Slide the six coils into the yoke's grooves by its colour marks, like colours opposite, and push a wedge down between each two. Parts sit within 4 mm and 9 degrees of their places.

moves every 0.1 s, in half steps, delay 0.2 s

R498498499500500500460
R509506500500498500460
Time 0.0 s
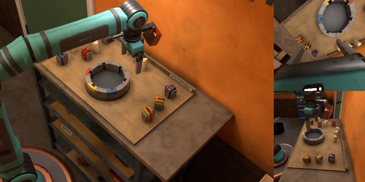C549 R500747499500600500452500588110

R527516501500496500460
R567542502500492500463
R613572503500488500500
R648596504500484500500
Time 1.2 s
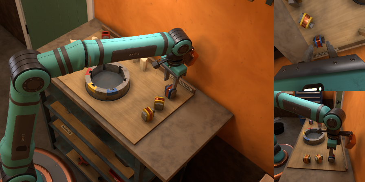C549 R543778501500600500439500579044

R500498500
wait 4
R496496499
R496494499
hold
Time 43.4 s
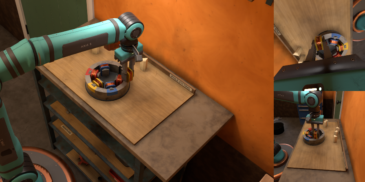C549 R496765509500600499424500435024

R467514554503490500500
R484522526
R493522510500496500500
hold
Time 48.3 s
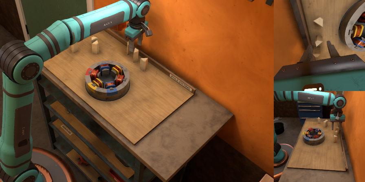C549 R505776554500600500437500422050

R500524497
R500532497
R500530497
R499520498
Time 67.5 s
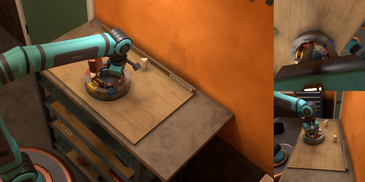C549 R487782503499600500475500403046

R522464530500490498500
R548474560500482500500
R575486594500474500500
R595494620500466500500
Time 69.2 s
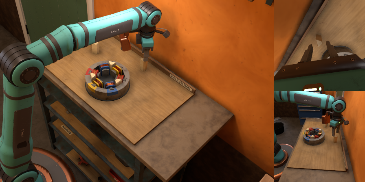C549 R516776540500600500511500401046

R500532498
R498530498
R498520498
R498512498
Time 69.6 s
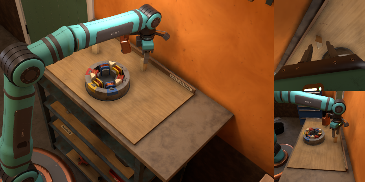C549 R516780540500600500512500401046

hold
R498500498500500500460
R498498498500500500460
R498498498500500500467
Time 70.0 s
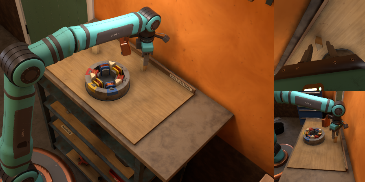C549 R516783540500600500512500401044

hold
R498496498
R498486498
R493470495500504500500
R482436486500518500500
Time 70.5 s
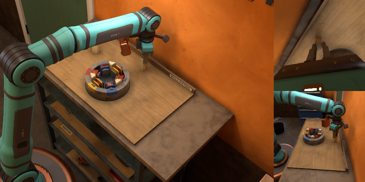C549 R516783540500600500512500401020

R467410474500536500500
R453404463500558500500
R447418458500574500500
R445448457500586500500
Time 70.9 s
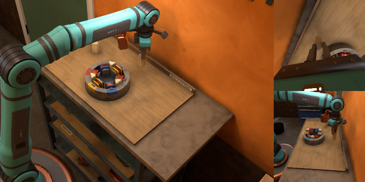C549 R513772538500600500499500400020

R446474457500590500500
R444490457500592500500
R444496456500590500500
R445498457500590500500
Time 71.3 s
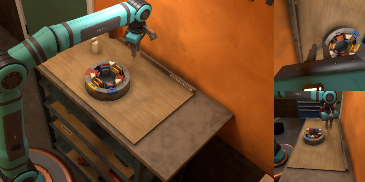C549 R504764530500600500451500413020

R447498458500586500500
R455498463500576500500
R462498470501560498500
R475504478500540500500
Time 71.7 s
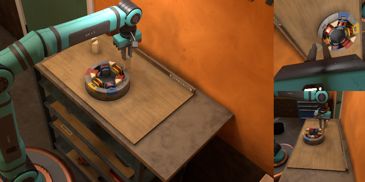C549 R495764523500600500413500450020

R484508487500524500500
R494508494
hold
hold
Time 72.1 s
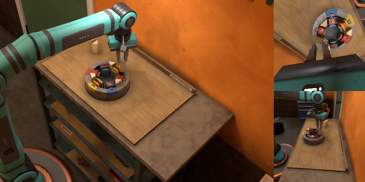C549 R490765520500600500404500472020

hold
R499502498502500501500
R497508497
R497518497
R496526499
R498542499
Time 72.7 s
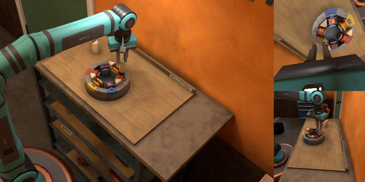C549 R490766520500600500404500473020

R498554499
R499562498
R498564499
R499552498
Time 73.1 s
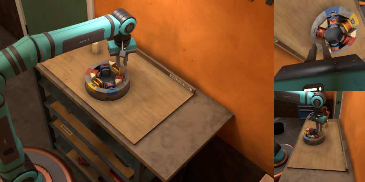C549 R490772520500600500404500473020

R498538499
R499514498
R499500498
R499498498
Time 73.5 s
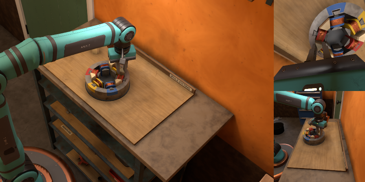C549 R490782520500600500404500473020

hold
hold
R499498498500500500524
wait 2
R498498499
R498490499
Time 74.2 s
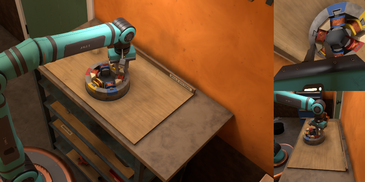C549 R490782520500600500404500473041

R498476499
R495466503
R488464513
R470474539500500500506
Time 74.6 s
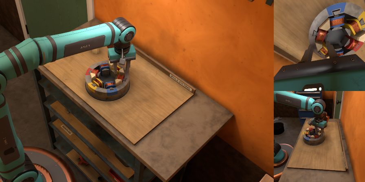C549 R490781520500600500404500473044

R442484577500498500500
R420494610500496500500
R405498629
R399498635500496500500
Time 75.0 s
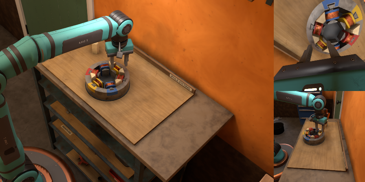C549 R486776526500600500404500472050

R398498636502496501500
R404498628502496501500
R417498610
R438498583502498501500
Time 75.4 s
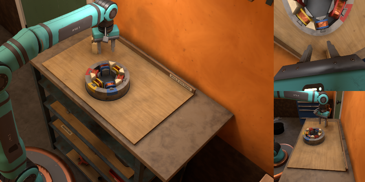C549 R470776549500600500405500470050

R461498550
R479498525
hold
R496496501500500500500
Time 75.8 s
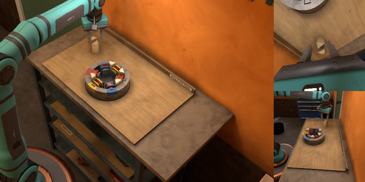C549 R458776565500600500405500469050

hold
hold
hold
hold
